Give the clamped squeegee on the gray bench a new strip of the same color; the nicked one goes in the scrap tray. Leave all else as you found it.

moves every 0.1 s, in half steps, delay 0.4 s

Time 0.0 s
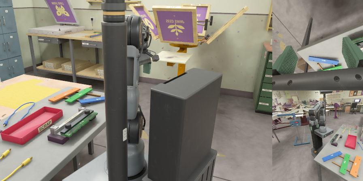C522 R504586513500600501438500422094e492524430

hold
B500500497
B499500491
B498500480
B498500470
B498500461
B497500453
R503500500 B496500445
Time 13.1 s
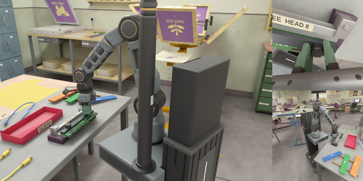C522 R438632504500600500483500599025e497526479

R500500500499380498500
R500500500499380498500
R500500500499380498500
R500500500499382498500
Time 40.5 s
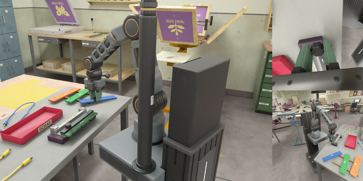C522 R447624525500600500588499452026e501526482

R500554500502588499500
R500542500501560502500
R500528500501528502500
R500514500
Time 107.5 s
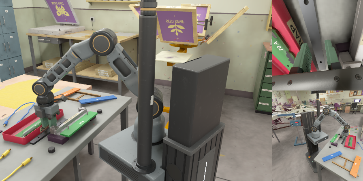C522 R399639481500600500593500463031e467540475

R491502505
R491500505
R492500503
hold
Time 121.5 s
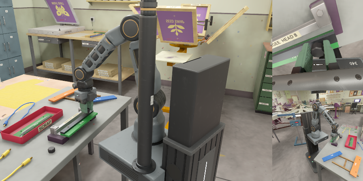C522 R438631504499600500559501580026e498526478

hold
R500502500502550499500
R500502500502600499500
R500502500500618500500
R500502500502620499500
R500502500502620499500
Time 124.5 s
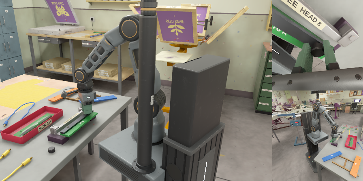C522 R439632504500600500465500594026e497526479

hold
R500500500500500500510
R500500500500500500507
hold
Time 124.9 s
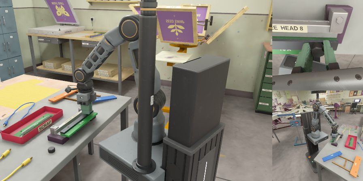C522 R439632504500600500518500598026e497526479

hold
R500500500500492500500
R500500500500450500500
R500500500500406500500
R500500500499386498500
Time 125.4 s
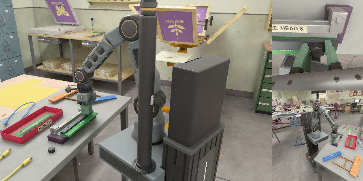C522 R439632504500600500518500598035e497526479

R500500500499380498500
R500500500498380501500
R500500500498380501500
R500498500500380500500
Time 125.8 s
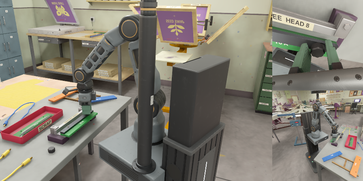C522 R439632504500600500482500598033e497526479

R500498500500382500500
R500500500500382500500
R501500502499382498500
R500500500499380498500
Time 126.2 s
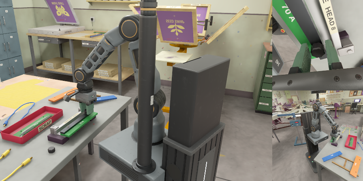C522 R439632504500600500412500547033e497526479

R500500500498382501500
R500500500498380501500
R500500500500382500500
R500500500500380500500
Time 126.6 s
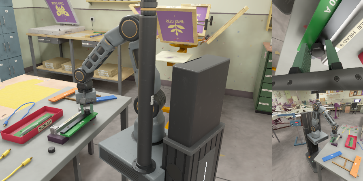C522 R439632504500600500408500461033e497526479

R500500500500380500500
R500500500500380500500
R500498500499382498500
R500498500499382498500
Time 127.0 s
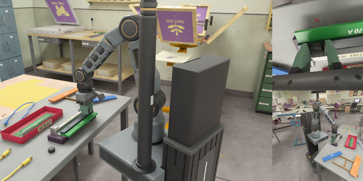C522 R438632504500600500473500404033e497526479

R500500500500382500500
R500500500498382501500
R500500500498380501500
R501500502500380500500
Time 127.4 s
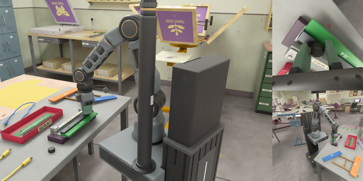C522 R438632504500600500559500419033e497526479

R500500500500380500500
R500500500500382500500
R500500500500390500500
R500500500500432500500
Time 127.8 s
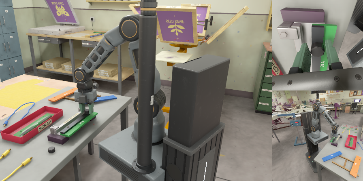C522 R438632504500600500600500495033e497526479

R500500500500474500500
hold
hold
R500500500500502500493
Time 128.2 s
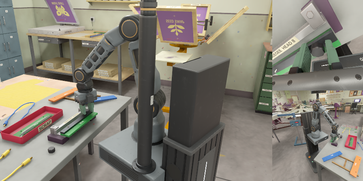C522 R438632504500600500568500573033e497526479

hold
hold
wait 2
R500498500500500500493
hold
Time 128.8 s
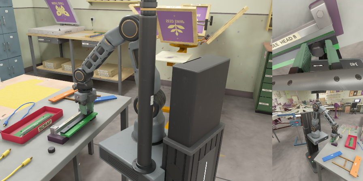C522 R438632504500600500559500580033e497526479

R500498500498500501493
R500498500498508501504
R500498500500548500500
R500500500500594500500
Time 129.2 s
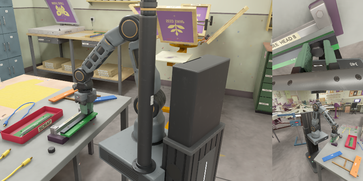C522 R439632504500600501560500580026e497526479

R500500500500616500500
R500500500500620500500
R500500500500620500500
R500500500500618500500
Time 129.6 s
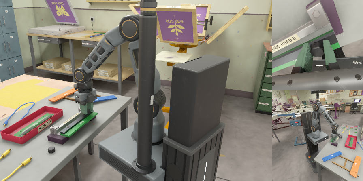C522 R439632504500600500571500571026e497526479

R500500500500620500500
R502500499502620499500
R502500499502618499500
R502500499502618499500
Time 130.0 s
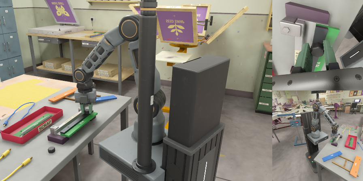C522 R438632504500600500600500490026e497526479

R502500499502620499500
R502500499502620499500
R502500499502620499500
R502500499502618499500
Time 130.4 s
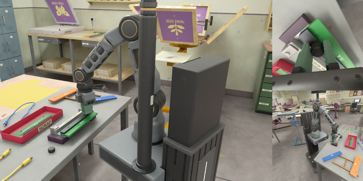C522 R438632504500600500554500416026e497526479

R502500499502620499500
R502500499502618499500
R502500499502620499500
R502500499502620499500
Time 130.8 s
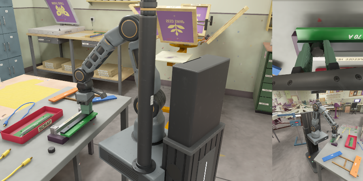C522 R438632504500600499468499405026e497526479

R502500499500620497500
R502500499500620497500
R502500499500618497500
R502500499500618497500
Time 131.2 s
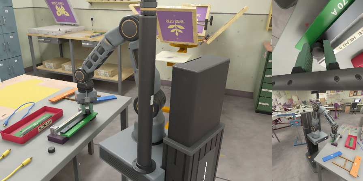C522 R438632504499600499406499466026e497526479

R502500499500620497500
R502500499500620497500
R502500499499618498500
R502500499499610498500
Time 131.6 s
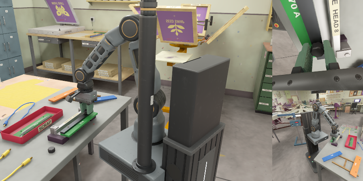C522 R438632504499600500414499552026e497526479

R502500499499570498500
R502500499499526498500
hold
hold
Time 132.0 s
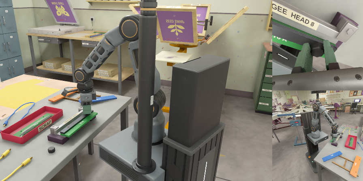C522 R439632504499600500487500599026e497526479

R500500500499500498510
R500500500499498498507
hold
hold
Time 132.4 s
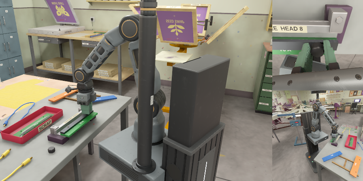C522 R439632504500600500519500598026e497526479

R500500500500492500500
R500500500500452500500
R500500500498406501500
R500500500498384501500
R500500500500380500500
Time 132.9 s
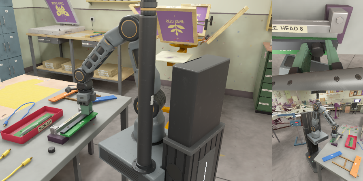C522 R439632504500600500517500599033e497526479

R500498500500382500500
R500500500499382498500
R500500500499380498500
R500500500498380501500
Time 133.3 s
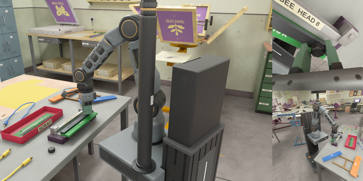C522 R439632504500600500450500587033e497526479

R500500500498382501500
R501500502500382500500
R500500500500382500500
R500500500500380500500
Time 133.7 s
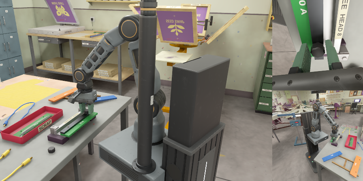C522 R438632504500600500401500515033e497526479

R500500500500380500500
R500500500499382498500
R500500500499382498500
R500500500498380501500
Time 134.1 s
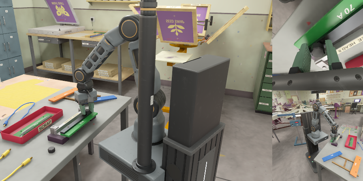C522 R439632504500600500426500433033e497526479

R500500500498380501500
R500500500500382500500
R500500500500380500500
R500500500500380500500
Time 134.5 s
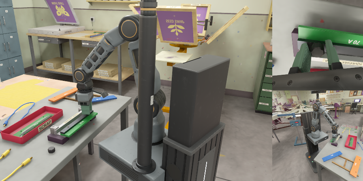C522 R438632504500600500506500400033e497526479

R501498502500380500500
R500500500500380500500
R500500500497382500500
R500500500497380500500
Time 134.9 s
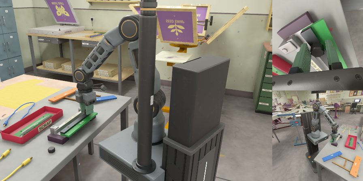C522 R438632504500600500582500443033e497526479

R500500500500380500500
R502500499500388500500
R500500500500432500500
R501500502498476501500
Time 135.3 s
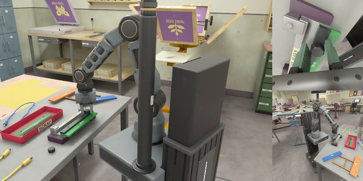C522 R439632504500600499596500528033e497526479

R500500500
R500500500500500500500
hold
R500500500500500500493
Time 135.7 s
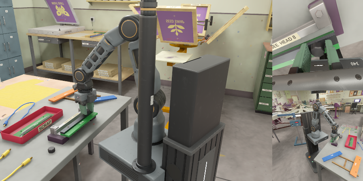C522 R439632504500600500560500580033e497526479

hold
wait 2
R500500500500500500493
hold
R500500500500508500493
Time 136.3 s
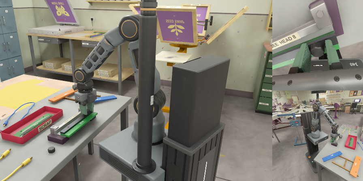C522 R439632504500600500559500581033e497526479

R500500500500550500504
R500500500502596499500
R500500500502616499500
R500500500502618499500
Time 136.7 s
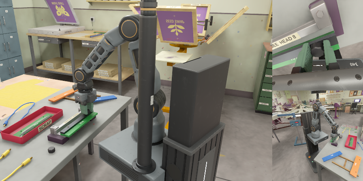C522 R439632504500600500559500581026e497526479

R500500500502618499500
R500500500502618499500
R501500502502618499500
R501500502502618499500
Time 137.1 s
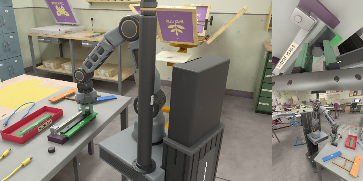C522 R439632504500600499594500533026e497526479

R501500502500618497500
R503500500500618497500
R502500499500620497500
R502500499500620497500
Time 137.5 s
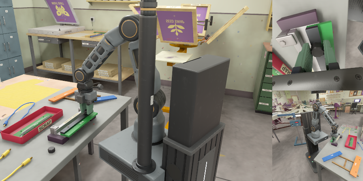C522 R438632504499600500585501448026e497526479

R502500499502618499500
R502500499500620500500
R502500499500620500500
R502500499502618499500
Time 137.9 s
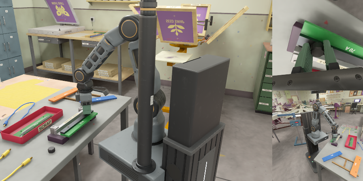C522 R438632504499600500512500401026e497526479

R502500499502618499500
R502500499502620499500
R502500499502620499500
R502500499502620499500
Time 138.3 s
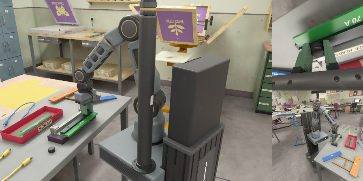C522 R438632504500600500430500429026e497526479

R502500499502620499500
R500500497500620500500
R500500497500618500500
R499500498500618500500
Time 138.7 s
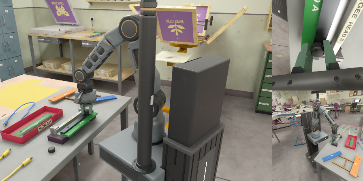C522 R438632504499600500400499510026e497526479

R499500498500620500500
R499500498500612500500
R499500498500570500500
R500500500500526500500
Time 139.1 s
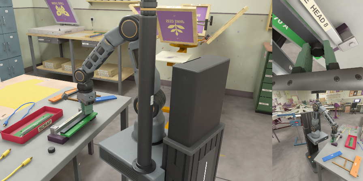C522 R439632504500600500445500584026e497526479

hold
hold
R500500500500500500510
R500500500500500500507
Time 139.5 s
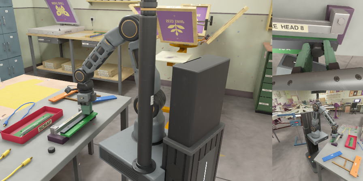C522 R439632504500600500517500599026e497526479

hold
hold
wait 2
R500500500500472500500
R500500500500426500500
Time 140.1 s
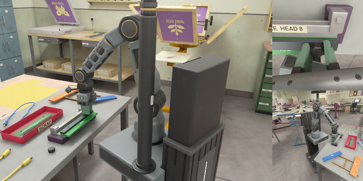C522 R439632504500600500518500598030e497526479

R500500500500392500500
R500500500499382498500
R500500500499382498500
R500500500500380500500
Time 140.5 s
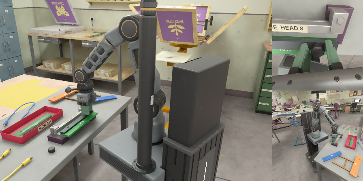C522 R439632504500600500510500599033e497526479

R500500500498382501500
R500500500498382501500
R500500500500380500500
R500500500500380500500
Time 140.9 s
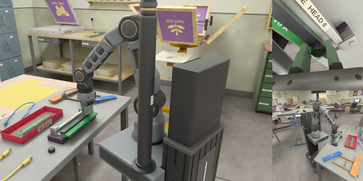C522 R439632504500600500433500574033e497526479

R500500500500380500500
R500500500500382500500
R500500500499380498500
R500500500499380498500
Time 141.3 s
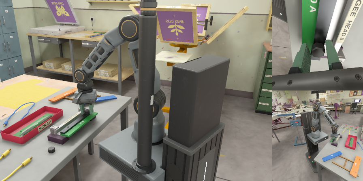C522 R439632504500600500400500493033e497526479

R500500500500382500500
R500498500500382500500
R500498500500380500500
R500500500497380500500
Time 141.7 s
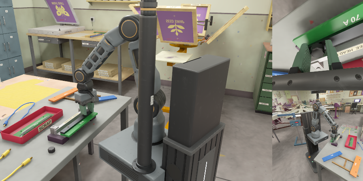C522 R439632504500600500443500418033e497526479

R501500502499382498500
R501500502500382500500
R500500500498380501500
R500500500498380501500
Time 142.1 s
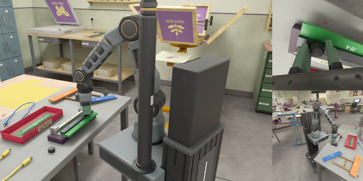C522 R438632504500600500529500404033e497526479

R500500500500382500500
R500500500500382500500
R500500500500382500500
R500500500500382500500
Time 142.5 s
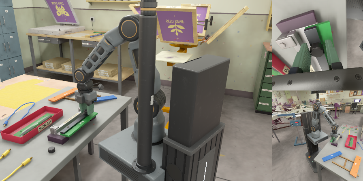C522 R439632504500600500593500463033e497526479

R500500500500408500500
R500500500500454500500
hold
hold
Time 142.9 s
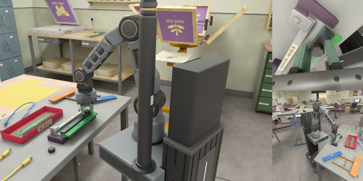C522 R439632504500600500587500549033e497526479

R500500500500500500467
hold
hold
hold
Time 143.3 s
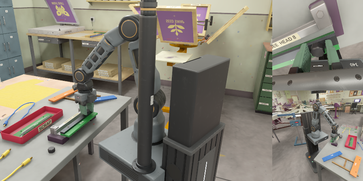C522 R439632504500600500559500581033e497526479

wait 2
R500500500500508500500
R500500500500550500500
R500500500500594500500
R500500500500614500500
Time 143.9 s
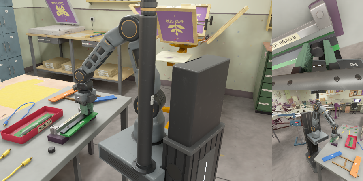C522 R439632504500600500559500581026e497526479

R500500500500616500500
R500500500500618500500
R500500500500618500500
R500500500500618500500
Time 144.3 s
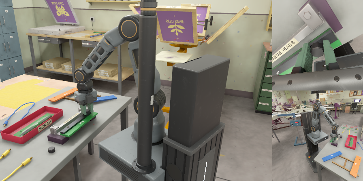C522 R439632504500600500584500554026e497526479

R500500500502618499500
R500500500502618499500
R501500502502618499500
R503500500502618499500
